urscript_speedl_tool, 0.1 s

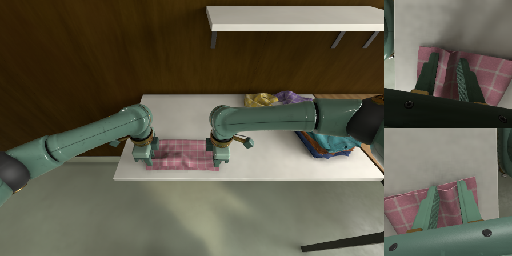R 91 505 295, 0 100 0, -1 0 -100, 26. L -156 504 300, -1 100 0, 1 0 100, 26. Base. Head 0 48. Camera 1280, 0 74 67, 100 0 0

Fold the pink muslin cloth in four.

speedl(in_tool([-0.001, 0.013, 0.001, 0.00, 0.00, 0.00]), a=5) # right
rq_move(189) # right
speedl(in_tool([-0.001, -0.011, 0.003, 0.00, 0.00, 0.00]), a=5) # left
rq_move(187) # left
set_base([0.000, 0.000, 0.00])
set_head([0.00, 0.00])
